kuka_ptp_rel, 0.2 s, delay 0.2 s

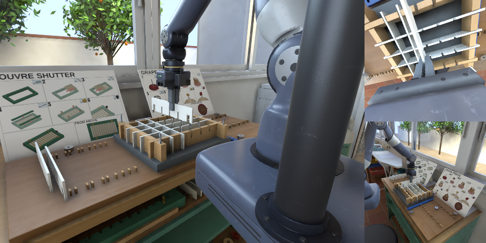R joints -14 33 99 1 48 -3, 455 97 159, 0 1 -100, 28 -96 -1, 4. Torso joints 513. Base. Camera -182 360 317, 87 -40 -29, -42 -91 2

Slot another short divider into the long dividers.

PTP_REL {A1 -0.02, A2 0.32, A3 0.03, A4 0.00, A5 -0.35, A6 0.03}
GRIP(0.0)
